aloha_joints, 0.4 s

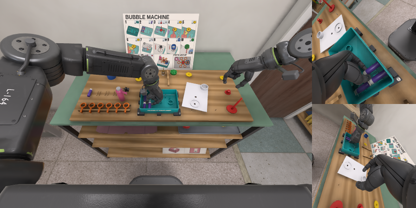R joints 126 77 -123 110 117 -57 -34, 461 -291 188, 0 0 -100, 51 86 0, 20, tips 12 17 104, 12 62 105, 6 37 62, -8 34 56, -18 33 50. L joints 97 18 -115 91 100 -59 -19, 477 27 37, -1 47 -88, -3 88 47, 6, tips 12 -24 105, 13 -49 105, 6 -37 54, -9 -36 48, -18 -35 43. Torso joints 683. Base. Head 0 54. Camera 126 -2 523, 58 0 -82, 0 -100 0
[1.693, 0.308, -2.000, 1.591, 1.743, -1.024, -0.333, 0.08, 0.012, -0.024, 0.105, 0.013, -0.049, 0.105, 0.006, -0.037, 0.054, -0.009, -0.036, 0.048, -0.018, -0.035, 0.043, 2.191, 1.349, -2.139, 1.926, 2.048, -1.002, -0.596, 0.25, 0.012, 0.017, 0.104, 0.012, 0.062, 0.105, 0.006, 0.037, 0.062, -0.008, 0.034, 0.056, -0.018, 0.033, 0.050, 0.683, 0.000, 0.000, 0.000, 0.002, 0.951]

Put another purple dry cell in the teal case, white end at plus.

[1.754, 0.353, -1.942, 1.625, 1.797, -1.090, -0.353, 0.09, 0.013, -0.025, 0.105, 0.013, -0.053, 0.105, 0.006, -0.037, 0.055, -0.009, -0.036, 0.049, -0.017, -0.035, 0.044, 2.192, 1.349, -2.139, 1.928, 2.047, -1.002, -0.595, 0.25, 0.012, 0.016, 0.104, 0.012, 0.062, 0.105, 0.006, 0.037, 0.063, -0.009, 0.034, 0.056, -0.018, 0.033, 0.050, 0.683, 0.000, 0.000, 0.001, 0.002, 0.950]
